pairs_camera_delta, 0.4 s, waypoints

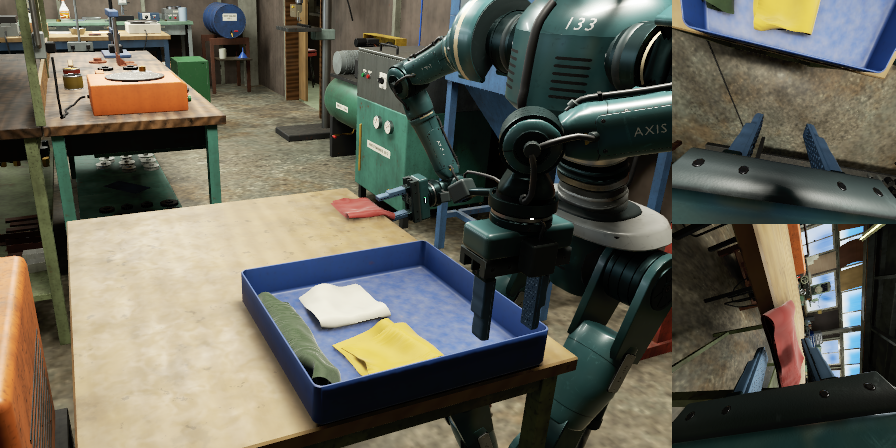R 115 -39 1504, -91 28 -31, -13 -90 -42, 48. L 192 110 688, -2 93 36, 93 -12 36, 57. Base. Camera 518, 2 -93 -37

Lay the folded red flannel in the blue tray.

R: position x=-3 y=+1 z=-2 rotation rx=+0.0 ry=-0.5 rz=-0.2 | base forward=+0 left=+0 turn_left=+0.0
